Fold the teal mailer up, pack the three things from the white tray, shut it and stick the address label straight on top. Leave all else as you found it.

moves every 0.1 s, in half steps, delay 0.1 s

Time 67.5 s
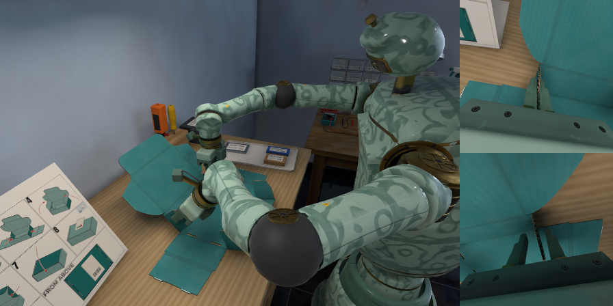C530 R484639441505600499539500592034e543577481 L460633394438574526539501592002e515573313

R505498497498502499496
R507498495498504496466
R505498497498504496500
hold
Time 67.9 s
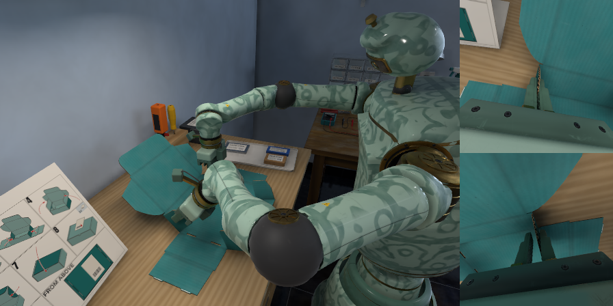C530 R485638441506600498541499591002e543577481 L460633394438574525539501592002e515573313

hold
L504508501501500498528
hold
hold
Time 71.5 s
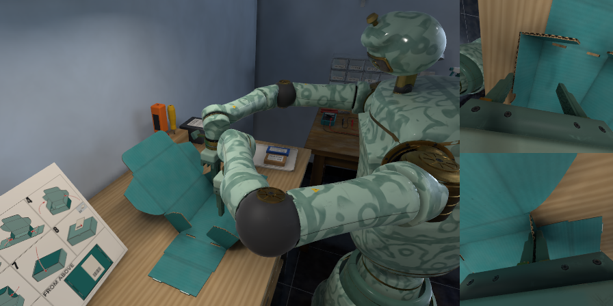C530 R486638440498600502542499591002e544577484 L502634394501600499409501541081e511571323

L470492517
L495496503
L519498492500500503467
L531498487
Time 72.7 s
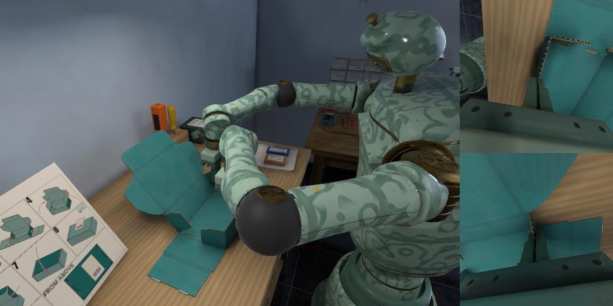C530 R486638440494600503541500591002e544577487 L503632395500600500409500542002e511571323

R509510495514500530500
R511512493519498536500
R511514493520498542500
R511514493520498542500
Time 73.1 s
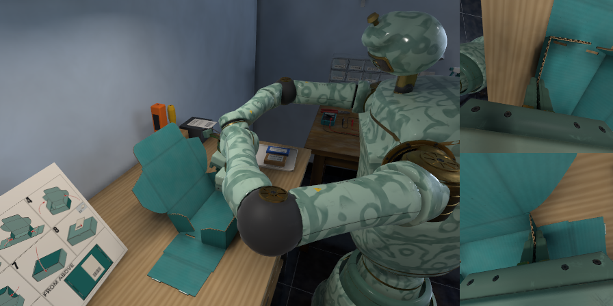C530 R488639439473595512542500591002e545576490 L503632395499600500409499542002e511571323

R511514493520498539500e496478486
R507514495516500534500e493466474
R505514497514500527500e493468468
R503514497509498518500e495480475
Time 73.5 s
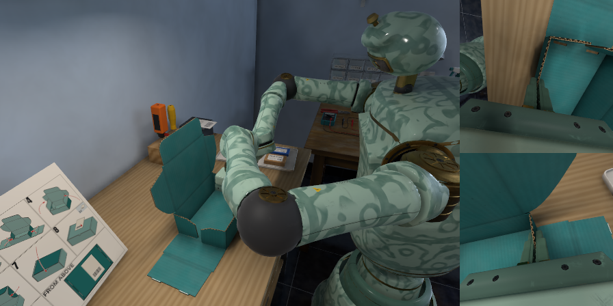C530 R491640437445580525542501591002e545572488 L503632395499600500409499542002e511571323

R500512500505498509500e497488482
R500512500
R498512499503498505500
hold
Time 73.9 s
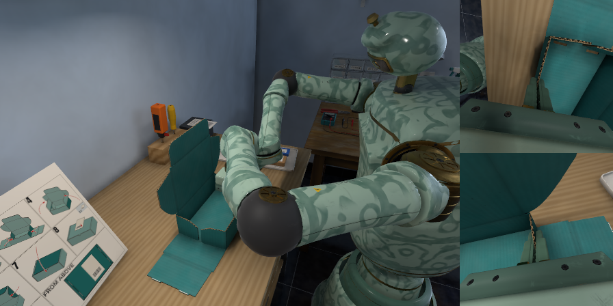C530 R491641437439575527542500591002e544568485 L503632395499600500409499542002e511571323

hold
L497502500498498499524
L496486499498500499500
L492458494500506500500
L482440480500516500474
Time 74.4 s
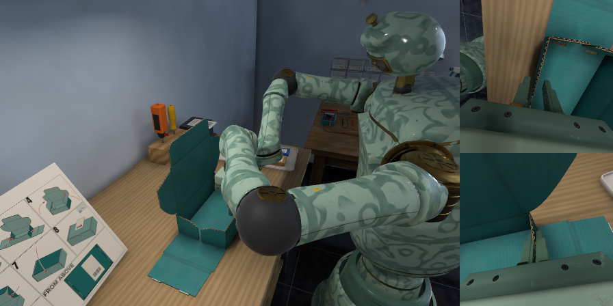C530 R491641437439574527541500591002e544568485 L503632395500600500409500541026e511570323

R499512502503500505500 L458456447500542500500
L431482417498570499500
L417500399498584499500
L416508400500588500500
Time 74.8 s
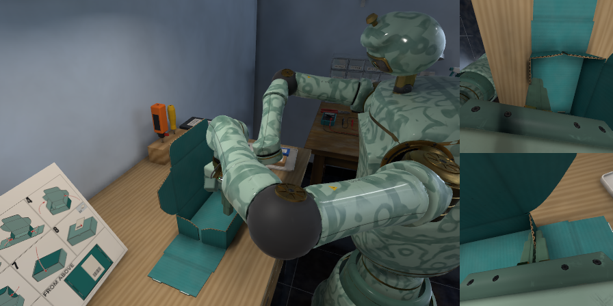C530 R491641437439574527541500591002e544568485 L495623384500600500425500566000e515565315

L420514409499592502500e523492465
L428520418497592503500
L433524427499592504500
L437530435499592504500
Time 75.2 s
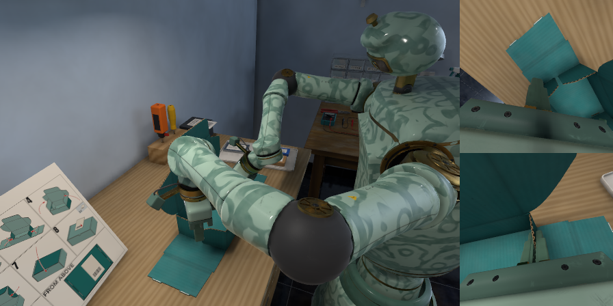C530 R491641437439574527541500591002e544568485 L478625366500600500481500598000e520564307

L441534439499590504500
L445540444497582503500
L460560451491556498500
L475576464487528494500
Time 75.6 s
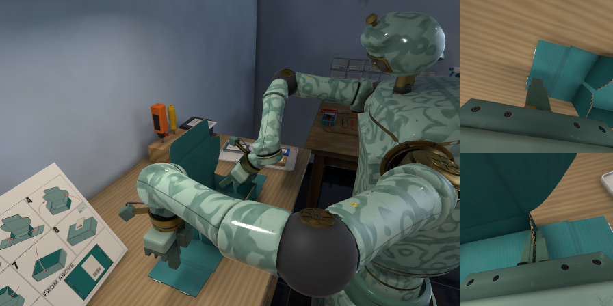C530 R491641437439574527541500591002e544568485 L466632353498600501543500590000e521567305

L490568481
L495546496496502499500
L500522500
hold
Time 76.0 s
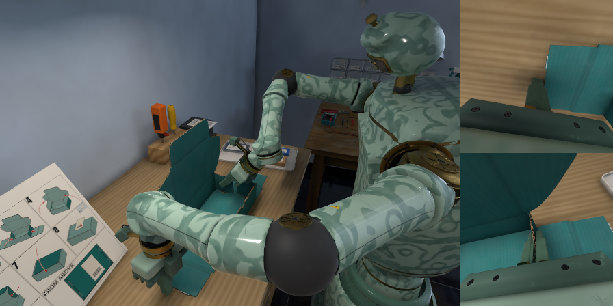C530 R491641437439574527541500591002e544568485 L462645348501600495554503584000e518571309

hold
L504502508
L507498516
L509498518
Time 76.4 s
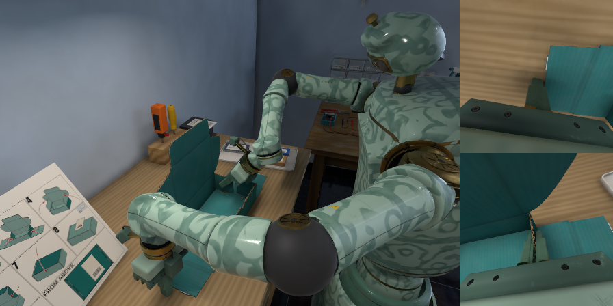C530 R491641437439574527541500591002e544568485 L462645349501600495554504584000e518572309

L505498512502500501500
L505498512509500508500
L505494512517500517500
L505490512524502522500
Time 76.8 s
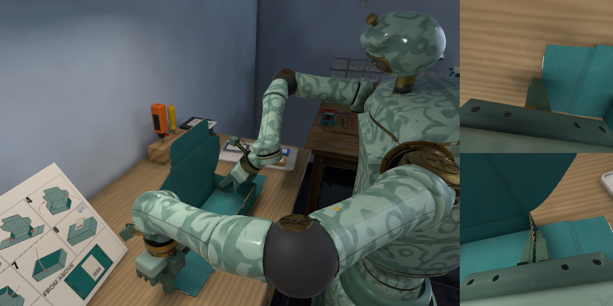C530 R491641437439574527541500591002e544568485 L463645350496600498553504585000e520572305

L504488514528502526500
L506488515534502525500
R498512499 L507486516536498522500
L509488518533486514500
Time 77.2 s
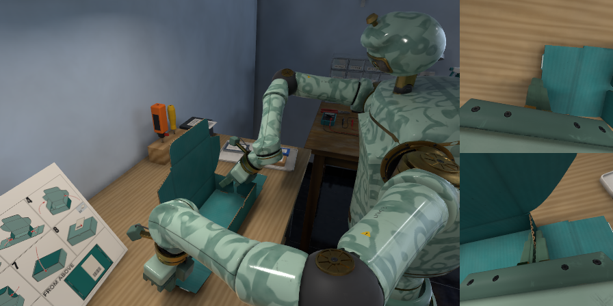C530 R491641437439574527541500591002e544568485 L463643350480597514553499585000e528575296

L511488522529472506500
L511490524527464499500
L511490527526466493500
L516484537527480486500
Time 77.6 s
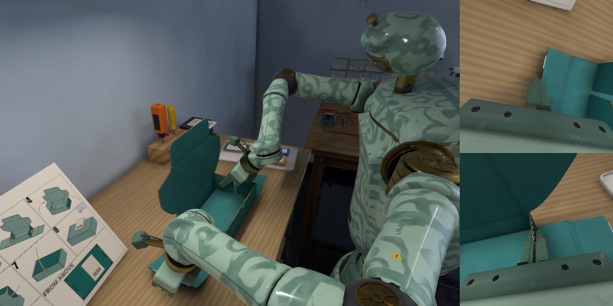C530 R491641438439574528542500591002e544568485 L464640352468590528533483593000e536577289

L521476551527496483500
L528472564524512481500e486490511
L524468569520520482510
L506460562518520481507
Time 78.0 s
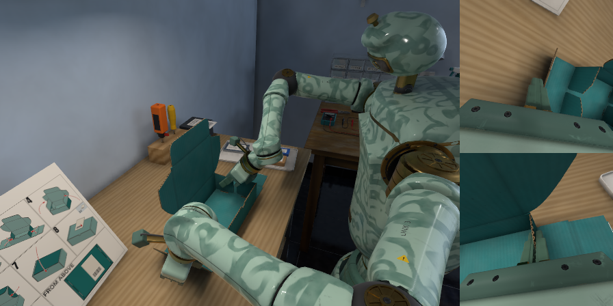C530 R491641438439574528542500591002e544568485 L468635360476588540529467590000e535576290

L495462560519520480510
L491476555521516481500
L494492542518510484540
L500506528517506488540
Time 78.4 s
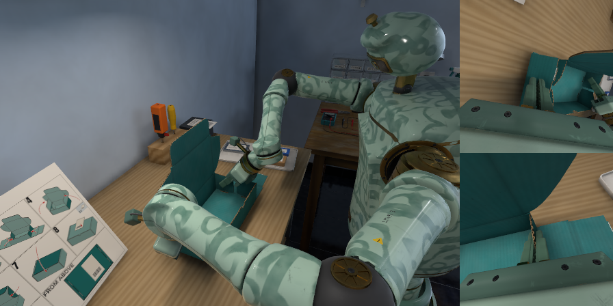C530 R491641438439574528542500591002e544568485 L469627372494584554535451580004e528575296

L505512522519502490540
L509510523520500491538
L510504526518500491519
L513500529
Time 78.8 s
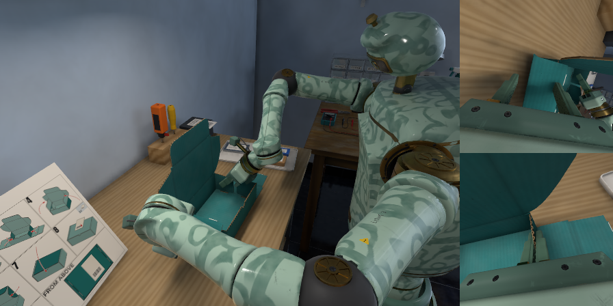C530 R491641437439574528542500591002e544568485 L470629377503576565533438571081e526578298

L513496531502498501486
L513496531493494512500
L513496531488490521493
L514498530483488527500
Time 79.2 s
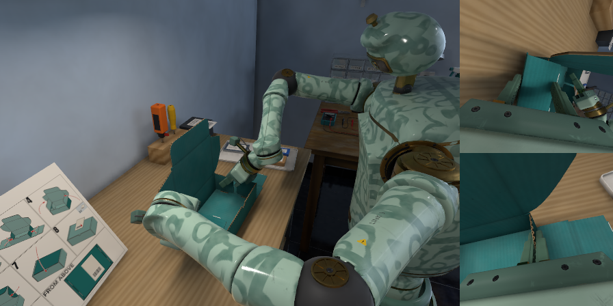C530 R491641437439574527541500591002e544568485 L473628384498576565533439572051e526577298

L513500529480488530493
L511502524479490529500
L509502520480494525500
L504502514487496515500
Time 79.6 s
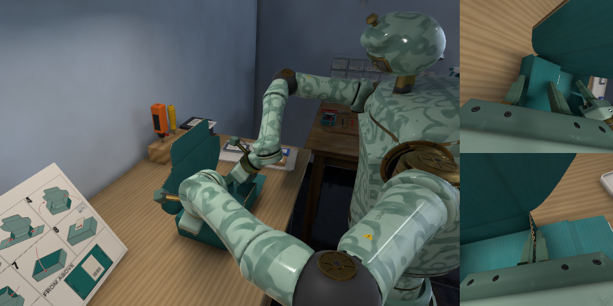C530 R491641437439574527541500591002e544568485 L475628389476582553537458582044e525574299

Le496490505
hold
hold
L500510500485502506500
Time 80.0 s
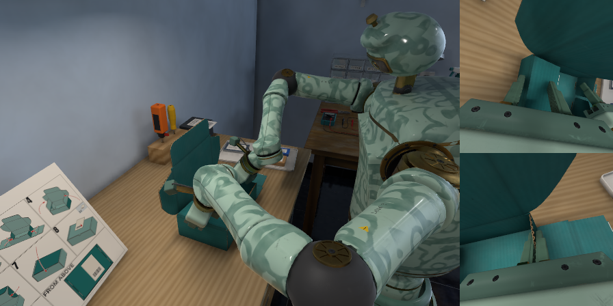C530 R491641437439574527541500591002e544568485 L476628390472582549538463585044e525573300

L500520500470502514500
L500524500466500516500
L498524499469498516495
L498522496470500514500
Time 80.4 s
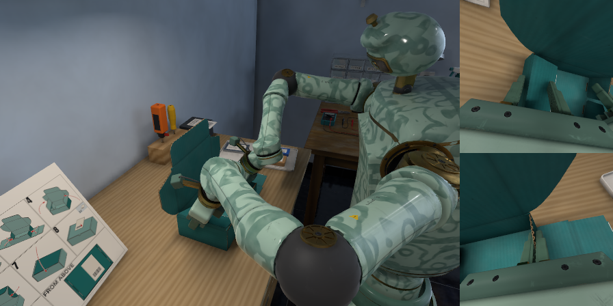C530 R491641437439574527541500591002e544568485 L476631390464587534541483589044e520570306

L498524496470500514495
L497530495468500517496
L495534493466500519500e472484557
L496526492476500514500
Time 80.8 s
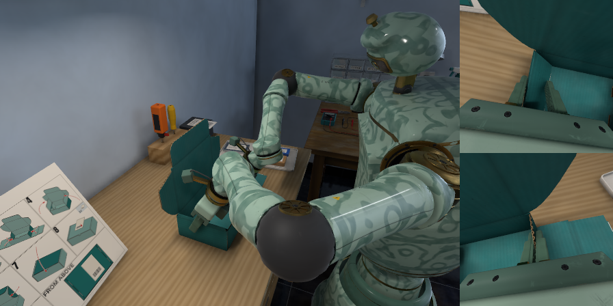C530 R491641437439574527541500591002e544568485 L475636389452587514541508591036e515567315

L499516494491502505490
L499512494503500497500
L501510498509500495490
L503510500512500492490
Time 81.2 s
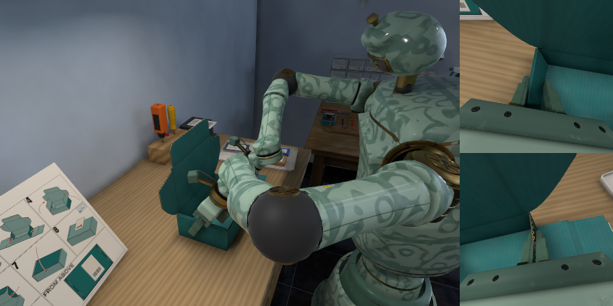C530 R491641437439574527541500591002e544568485 L474638388449585510540514590024e515567314

L503510503514500493491
L500512500515500497500
L497514497514500501504
L497520495507500504500
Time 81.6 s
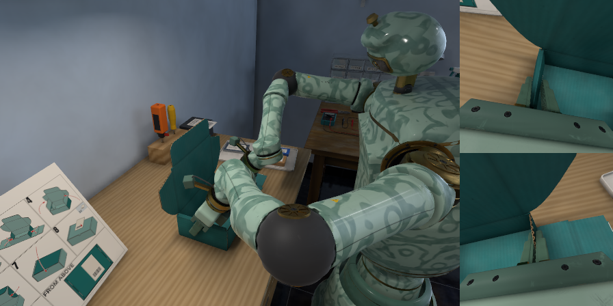C530 R491641437439574527541500591002e544568485 L474638388451585520541503591017e518569310

L498526496
L497524497
L497528497500500500478
L495522496
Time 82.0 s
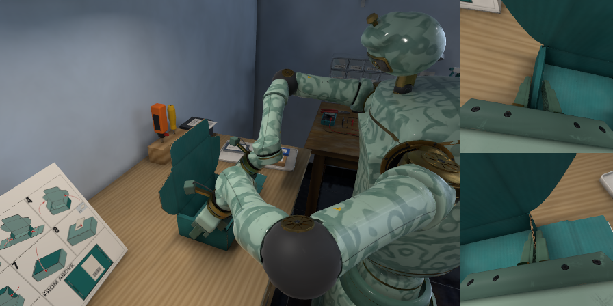C530 R491641437439574527541500591002e544568485 L474640388451584523542500591022e518572308

L495514496
L499510502
L499506502
L499504502
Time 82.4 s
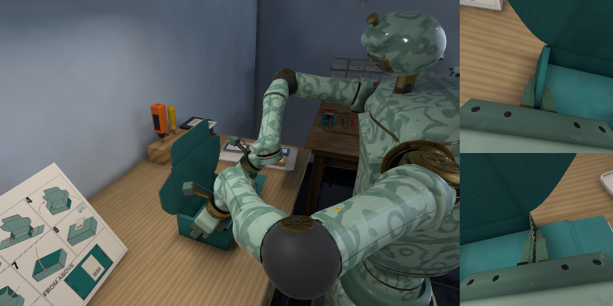C530 R491641437439574528541500591002e544568485 L474640387452585522541500591008e518572308

hold
hold
L497506503502502504508
L499510502
L499516502
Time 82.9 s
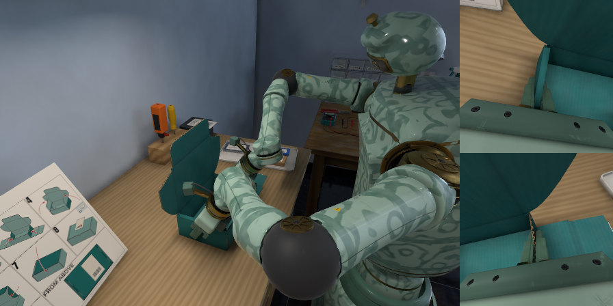C530 R491641437439574528541500591002e544568485 L474640387451585522541500591009e518572308

L499520502
L499522502500502503500
L497524500497502503508
L498522499496502505500
L497518497495502506513
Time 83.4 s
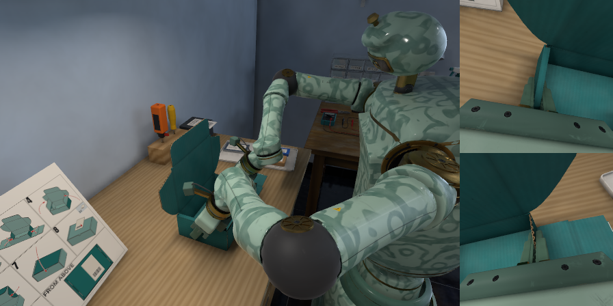C530 R491641437439574528541500591002e544568485 L474641387451585521541501591010e518572308

L497516497
L495512496496500507500
L494518495495500509500
L494524495492500509500
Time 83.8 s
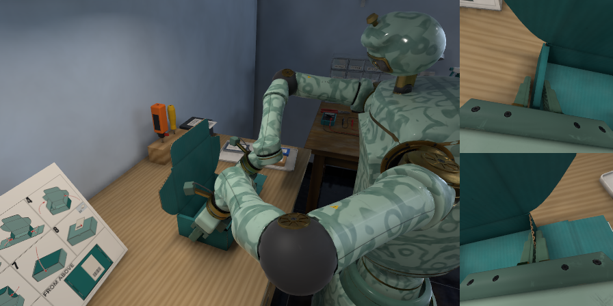C530 R491641437439574528541500591002e544568485 L474641387451585518542505591023e517572310

hold
L494524498
L494522498
L494520498504498508500
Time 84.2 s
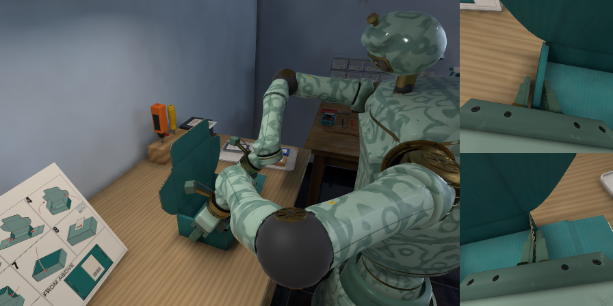C530 R491641437439574528541500591002e544568485 L474642386451586516543508590023e517571311

L494512501508498506500e504508493
L495504503512498504497
L495502503515498504500
L497504503512498502497
